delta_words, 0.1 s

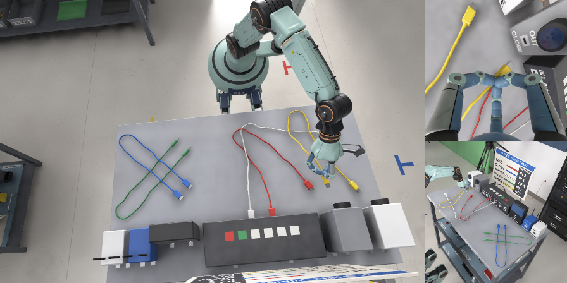R 316 880 239, 7 85 -53, -80 -27 -53, 1, tips 0 -10 133, 5 3 130, -8 6 133. Base. Camera 948, -6 92 39, 100 7 0

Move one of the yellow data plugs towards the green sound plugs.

R left 44 up 11 away 26 cw 8 close 1t500508495i493496495m511493491 B500500500
